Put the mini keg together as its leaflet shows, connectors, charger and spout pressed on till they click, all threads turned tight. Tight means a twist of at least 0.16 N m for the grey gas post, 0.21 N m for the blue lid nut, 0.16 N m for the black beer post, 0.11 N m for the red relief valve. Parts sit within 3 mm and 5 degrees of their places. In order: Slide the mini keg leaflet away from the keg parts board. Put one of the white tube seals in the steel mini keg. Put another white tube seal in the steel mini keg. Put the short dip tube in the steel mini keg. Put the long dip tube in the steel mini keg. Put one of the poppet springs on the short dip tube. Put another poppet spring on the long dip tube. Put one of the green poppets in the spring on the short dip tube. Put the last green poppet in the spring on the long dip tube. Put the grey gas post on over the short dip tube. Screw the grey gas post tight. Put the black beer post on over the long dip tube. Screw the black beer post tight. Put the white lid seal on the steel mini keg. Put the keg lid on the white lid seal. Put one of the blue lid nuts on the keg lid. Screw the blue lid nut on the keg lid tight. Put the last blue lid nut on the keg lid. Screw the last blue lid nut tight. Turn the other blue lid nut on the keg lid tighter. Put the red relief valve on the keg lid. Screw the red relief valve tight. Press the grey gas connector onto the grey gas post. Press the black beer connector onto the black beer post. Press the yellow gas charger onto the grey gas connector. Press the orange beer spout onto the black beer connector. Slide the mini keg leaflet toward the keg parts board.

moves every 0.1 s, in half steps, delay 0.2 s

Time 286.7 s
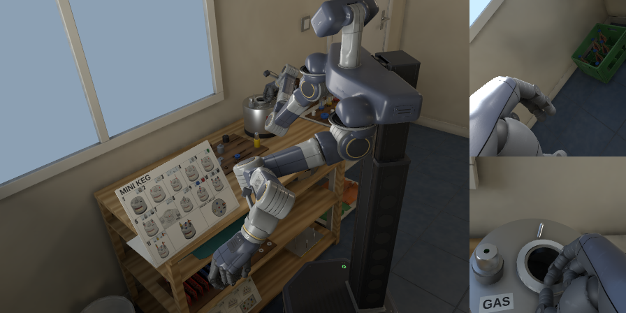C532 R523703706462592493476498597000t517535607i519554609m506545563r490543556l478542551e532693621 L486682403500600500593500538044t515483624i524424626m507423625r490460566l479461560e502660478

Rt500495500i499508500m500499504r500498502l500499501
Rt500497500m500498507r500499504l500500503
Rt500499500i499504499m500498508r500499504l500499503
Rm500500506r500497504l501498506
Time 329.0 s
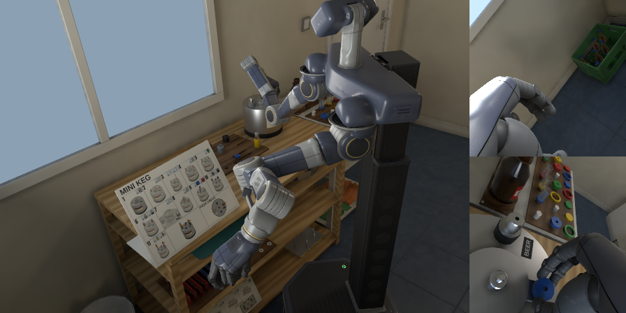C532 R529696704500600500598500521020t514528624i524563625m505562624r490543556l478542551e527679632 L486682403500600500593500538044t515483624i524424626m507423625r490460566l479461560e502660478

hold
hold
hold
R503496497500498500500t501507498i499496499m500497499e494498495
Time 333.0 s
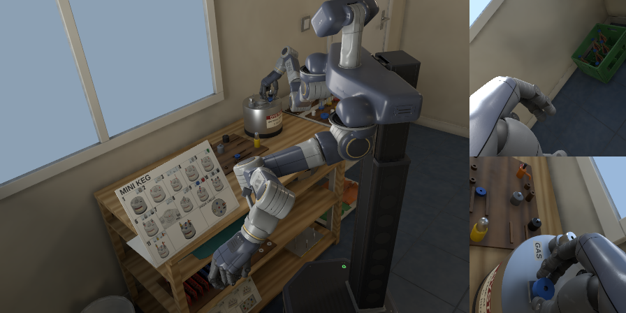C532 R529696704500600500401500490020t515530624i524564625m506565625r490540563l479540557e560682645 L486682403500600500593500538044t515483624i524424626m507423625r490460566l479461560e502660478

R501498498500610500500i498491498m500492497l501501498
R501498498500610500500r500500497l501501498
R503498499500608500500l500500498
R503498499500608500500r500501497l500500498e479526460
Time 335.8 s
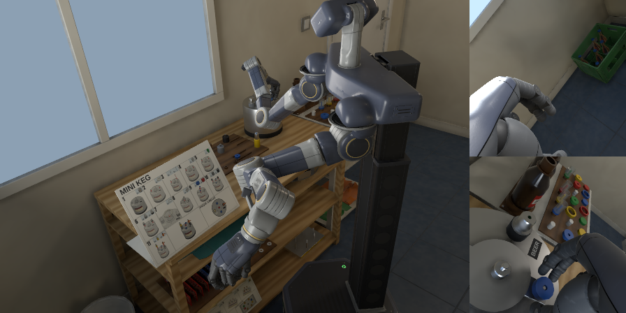C532 R529696703500600500564500577034t515522625i524571626m506570625r490541561l479539554e524688619 L486683403500600500593500538044t515483624i524424626m507423625r490460566l479461560e502660478

R503498499500390500500t500501500r500500502l501500502
R503500499502390501500r500500502
R503500499502390501500r500500502l501500502
R503498499499390502500r500500502l500500502e539488553
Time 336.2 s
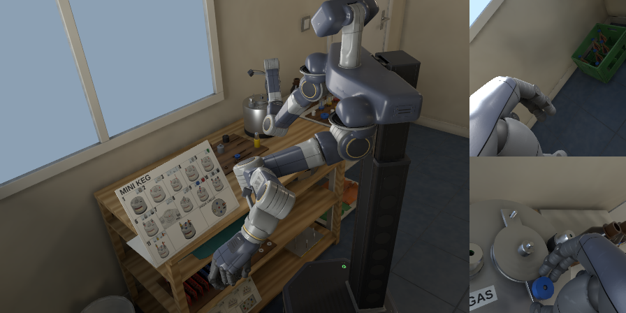C532 R529696703500600500476500597033t515523625i523571625m506570625r490541563l479539558e532693619 L486683403500600500593500538044t515483624i524424626m507423625r490460566l479461560e502660478

R502498501499388502500
R504500500499388502500r500499501
R503498499499390502500r500499501
R503498499499394502500
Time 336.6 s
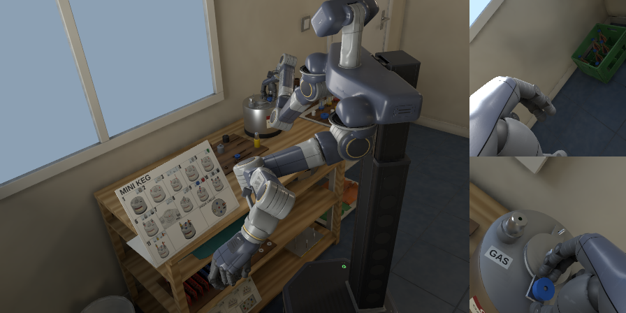C532 R529696704500600501412500547033t515523625i523571625m506570625r490541565l478539559e540689632 L486682403500600500593500538044t515483624i524424626m507423625r490460566l479461560e502660478

R503496499499412502500e545460556
R503496499500434500500e569476542
R503498497500446500500e584482537
R504500495497450501500e577474533
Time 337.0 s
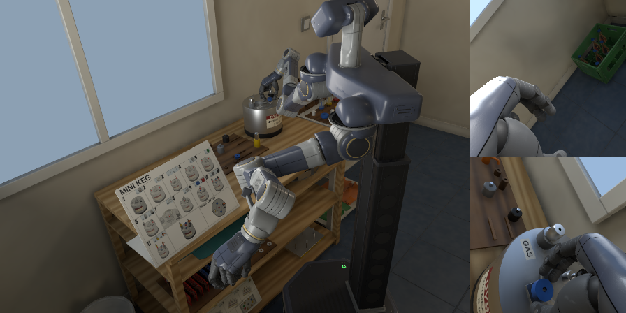C532 R529696704500600501401500487033t515523625i523571625m506570625r490540566l478539559e551681644 L486682403500600500593500537044t515483624i524424626m507423625r490460566l479461560e502660478

R505500498497468501500
hold
hold
hold
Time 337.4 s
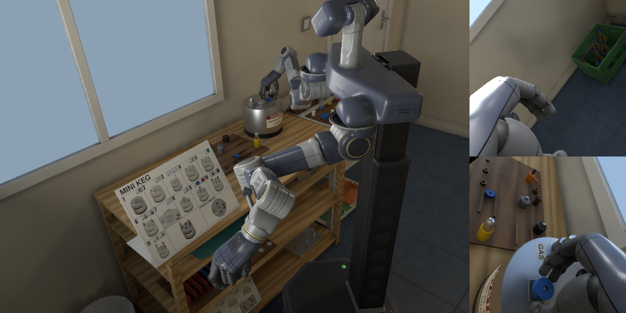C532 R529696704500600500405500468033t515523625i523571625m506570625r490540566l478539559e561677649 L486682403500600500593500538044t515483624i524424626m507423625r490460566l479461560e502660478

R502498496t500505499i500498500m500497500
R503498497500504500500t500506499i500496500m500495500
R503498499500506500500t500505500
R501500498t500503500i500496500m500495500
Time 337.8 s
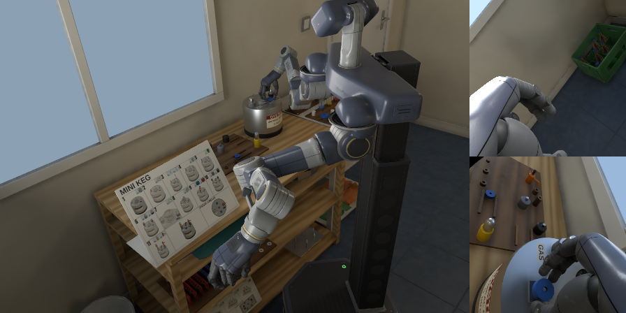C532 R529696704500600500404500470025t515527624i523568625m506567625r490540566l478539559e561677648 L486682403500600500593500537044t515483624i524424626m507423625r490460566l479461560e502660478

R501500498500504500500t500498500i500496500m500495500
R501498498500506500500m501500500
Ri500496500
R503498499502512501500i500496500
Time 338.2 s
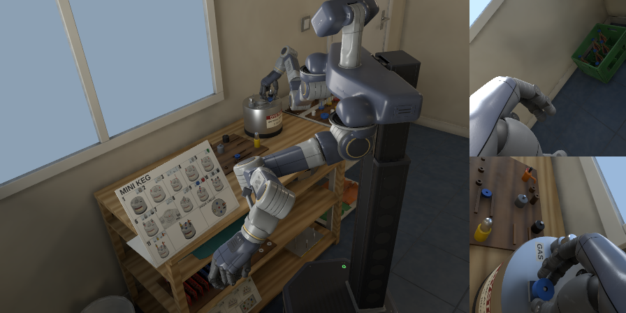C532 R529696704500600500404500474024t515526624i523564625m506564626r490540566l478539559e561678648 L486682403500600500593500538044t515483624i524424626m507423625r490460566l479461560e502660478

R503498499500550500500i500501500m500499500e502538472
R503500497500588500500t500506499i500499499m499497499r500500499
R503500497500606500500t501510498i499497498m499495498r500500497l501500497
R503498499500608500500t501512497i499494498m500494497
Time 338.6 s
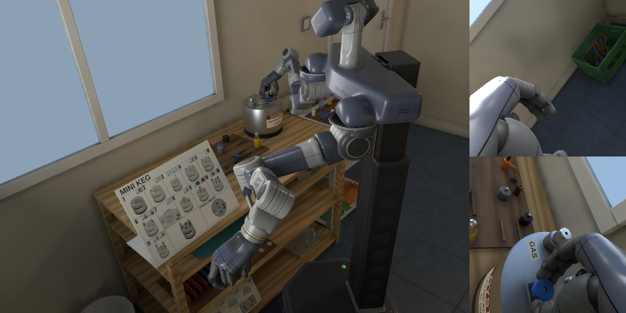C532 R529696704500600500400500509024t515526624i524564625m506565625r490540566l478539559e560686642 L486682403500600500593500538044t515483624i524424626m507423625r490460566l479461560e502660478

R501498498500608500500t502512497i499493498m500493498r500500497
R501498498500610500500t502513497i499492498m500493498r500500497l501501497
R503498499500610500500t502515496i499491498m499492498
R503498497500610500500r500500497
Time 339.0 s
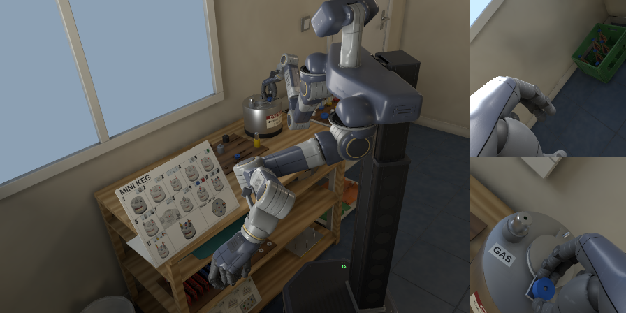C532 R529696704500600500439500579020t514529624i524564625m506564625r490540562l479539556e555696629 L486682403500600500593500538044t515483624i524424626m507423625r490460566l479461560e502660478

R502498496500610500500t503514496r500501497l500500498
R503498499500608500500m500493497l500500498
R503498499498608499500e458476514
R501498498498610499500i498491497r500501498l500501498
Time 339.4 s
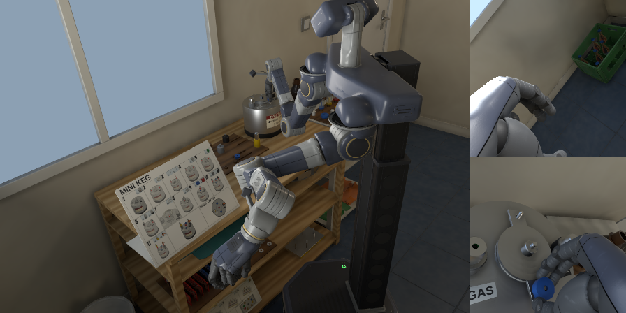C532 R529696704499600500517500599020t515529624i524564625m506563625r490541558l479540553e548697625 L486682403500600500593500537044t515483624i524424626m507423625r490460566l479461560e502660478

R501498498499610497500
R503498499499608497500
R504496500500602500500r499501499l500501499e429432525
R505496498500594500500e410420509
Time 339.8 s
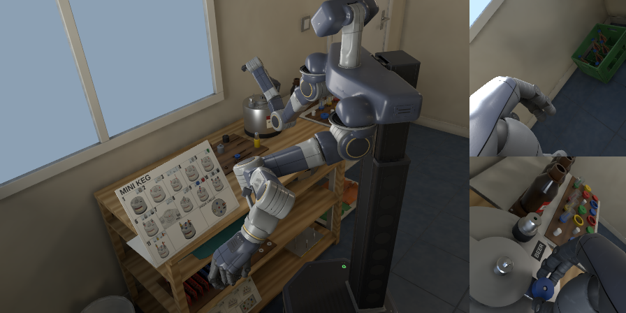C532 R529696704500600500584500554020t515529624i524563625m506563625r490541557l478541551e537688631 L486682403500600500593500537044t515483624i524424626m507423625r490460566l479461560e502660478

R502496496500568500500t502513496i499494498m500496498r500501499e424428503
R500496496500530500500t501510498i499495499m500497499
Rt501511497i499493498m500496498r500501500
Rt501512497i498491498m500494498
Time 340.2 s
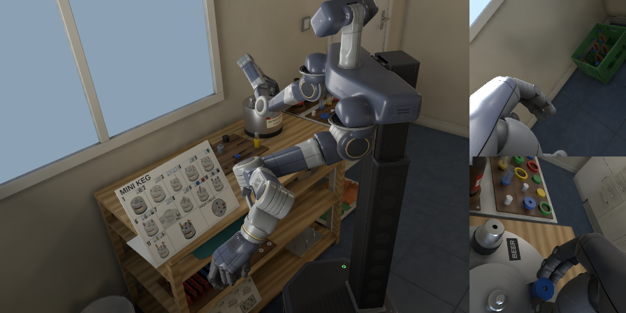C532 R529696704499600500600501508020t515529624i524564625m506563625r490542556l478542550e523675632 L486682403500600500593500537044t515483624i524424626m507423625r490460566l479461560e502660478

Rt502515496i498491497
Rt501507498i499495499m500497499
R502498496500498500500t500499500i501500500m500501500e492498494
R503498497500494500500t500498500i500502500m500502500e489498491
R502496496500492500500t500497500i500503500m500503500e492500490
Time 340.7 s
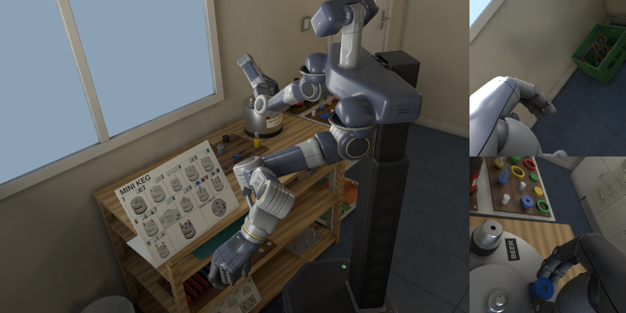C532 R529696704500600500600500508021t515528624i524564625m506563625r490543556l478542550e522675632 L486682403500600500593500538044t515483624i524424626m507423625r490460566l479461560e502660478

R501498498500468500500t500496500i499504500m500504500e487516472
R503500499500428500500m500504500
R503500499502400501500i500502500e511566441
R503498499502390501500i500502500m500502500r500499501l500499501
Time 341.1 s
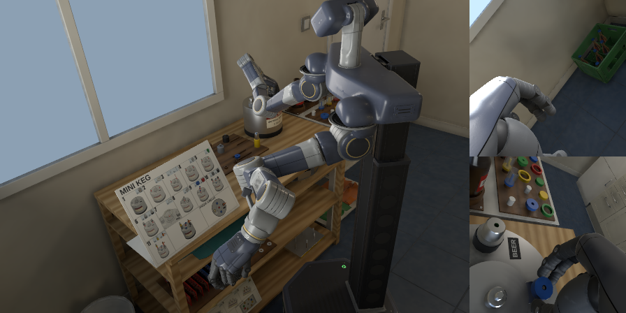C532 R529696704499600499593501536030t515524624i524569626m506568625r490543556l478542550e521679625 L486683403500600500593500538044t515483624i524424626m507423625r490460566l479461560e502660478

R505496498501390498500r500498504l500499503
R503498497501390498500m500501500r500499504l501498506
R503500499500390500500m500501500r500497504l500500504
R503500499500390500500r500499505l500500502
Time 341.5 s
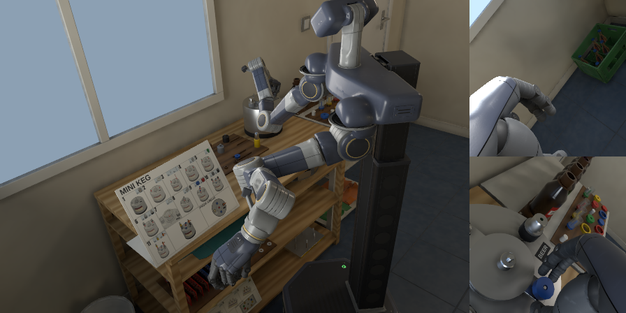C532 R529696703500600500546500589032t515523624i524571626m506570625r490541558l478541552e527691617 L486683403500600500593500538044t515483624i524424626m507423625r490460566l479461560e502660478

R503498499499390502500r500499505l500500502
R502498501499390502500e538494546
R502500501501390503500
R503500499499390502500r500500501l500500502
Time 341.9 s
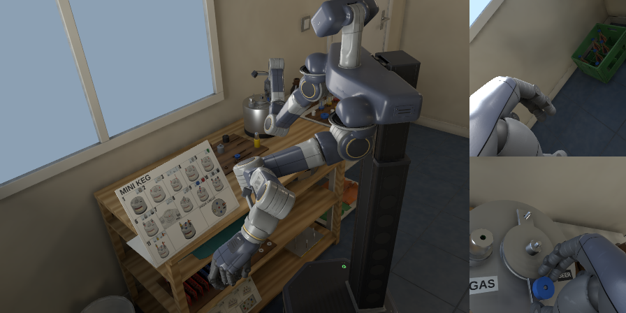C532 R529696703501600500456500590033t515523624i524571626m506571625r490540565l478540557e535692623 L486683403500600500593500538044t515483624i524424626m507423625r490460566l479461560e502660478

R503498499499388502500
R503498499499388502500
R503498499499400502500l501499501
R503496499499422502500e563470551
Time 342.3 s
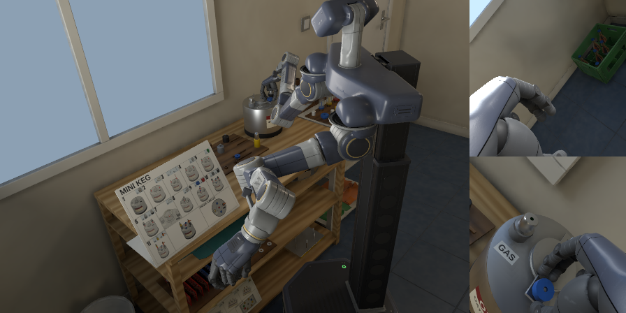C532 R529696704500600501407500537033t515523624i524571626m506571625r490540566l478540559e543685637 L486682403500600500593500538044t515483624i524424626m507423625r490460566l479461560e502660478

R503496497500438500500e589482541
R504500495498444499500e589476536
R506500496497460501500e556476526
hold
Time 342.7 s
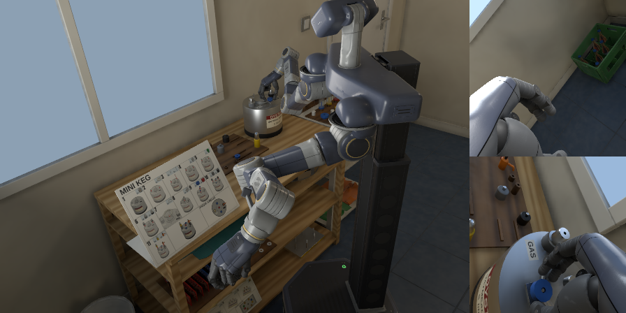C532 R529696704500600501402501480033t515523624i524571626m506571625r490540566l479539560e558679647 L486682403500600500593500537044t515483624i524424626m507423625r490460566l479461560e502660478

hold
hold
hold
R503500499500502500500t500504501i500494500m500495500
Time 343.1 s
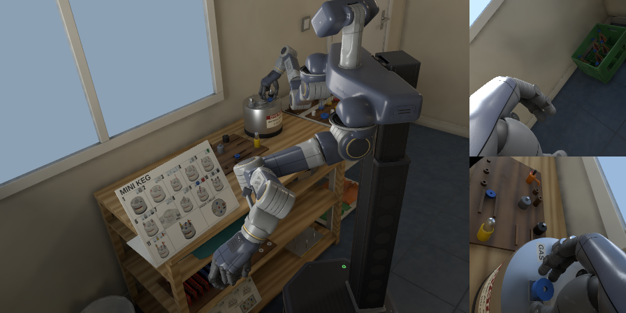C532 R529696704500600500405500469033t515523624i524571626m506571625r490540566l479539560e561677648 L486682403500600500593500538044t515483624i524424626m507423625r490460566l479461560e502660478

R503500499500504500500
R501498498500504500500t500504500i500493500m500495500
R502498496500504500500t500506500i500493500m500495500
R503498497500506500500t500503500i500493500m500495500
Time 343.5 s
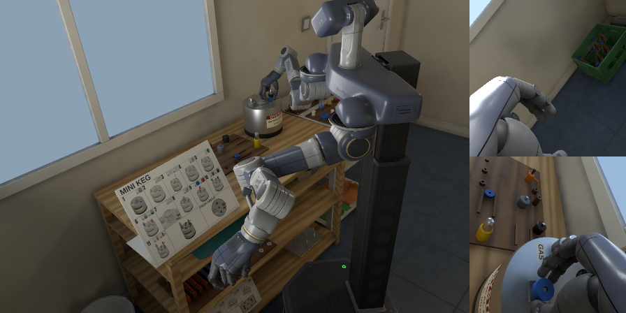C532 R529696704500600500405500470025t515526625i524566626m506566625r490540566l479539560e561678648 L486682403500600500593500537044t515483624i524424626m507423625r490460566l479461560e502660478

R503498499t500501499i499497499m500499499
R503498499500504500500t501508497i499496498m500497498r500501499l500500499
R503498499500512500500t502515495i498493497m500494497r500500497l500500497
R503498499500550500500t502514497i499494498m500495498l501500497
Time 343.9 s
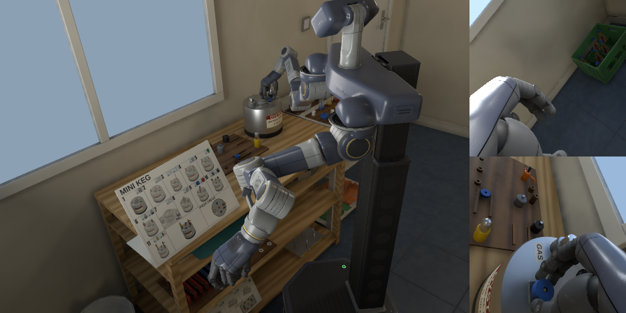C532 R529696703500600500403500474022t515527624i524562626m506565625r490540566l479539559e561678648 L486683403500600500593500538044t515483624i524424626m507423625r490460566l479461560e502660478

R503498499500588500500t502512497i499493498r500500497
R501496498500606500500t501512497m500494498r500500497l501501498
R501498498500610500500t501514496i498491497l501500498
R503498497500610500500t502516496m500492497r500500497l500500498
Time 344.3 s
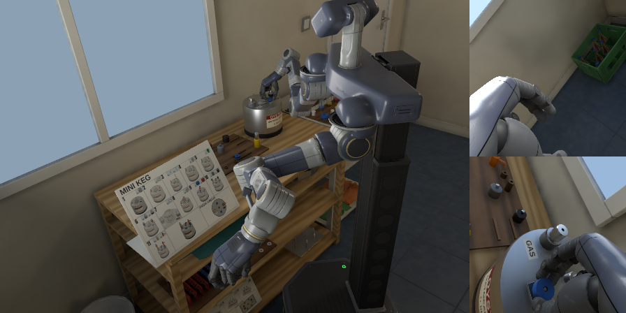C532 R529696704500600500402500519020t515529624i525562626m506564625r490540562l479539556e559689639 L486682403500600500593500538044t515483624i524424626m507423625r490460566l479461560e502660478

R503498497500608500500t503517495i498491497r500500497l500500498
R503498499500608500500t503516495l500500498
R503498499500610500500i498490497r500501498l500501498
R503498497501610498500e470500484
